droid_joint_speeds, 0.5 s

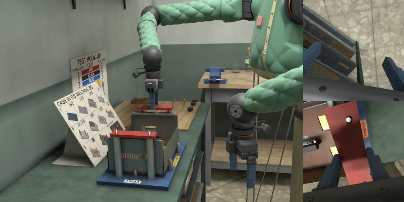R joints 88 37 -110 119 78 -72 -72, 619 -70 199, 0 0 -100, -41 -91 0, 44. L joints 84 84 -123 129 62 -61 53, 454 456 102, 0 0 -100, 0 100 0, 110. Torso joints 909. Base. Camera 871 1358 583, -16 -96 -24, -98 18 -4

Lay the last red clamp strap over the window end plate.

[-0.03, -0.01, -0.01, -0.02, -0.03, 0.02, 0.00, 0.69, 0.00, 0.00, 0.00, 0.00, 0.00, 0.00, 0.00, 0.00, 0.001, 0.000, 0.000, 0.000]
